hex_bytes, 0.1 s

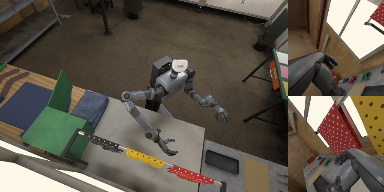R 296 1149 236, 95 30 9, 10 -1 -100, 72, tips 16 2 123, 28 91 124, 6 91 124, -17 91 121. L 757 1180 475, 35 58 -74, -26 82 52, 72, tips 17 -3 123, 28 -91 125, 6 -91 125, -17 -91 121. Base. Camera 2290, 4 86 51, 100 -5 0

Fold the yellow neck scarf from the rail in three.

7FC8017FA8008008003EE8008008008008008008008008008008008008008008008008008003ED800800800800800800800800800800800800801800755
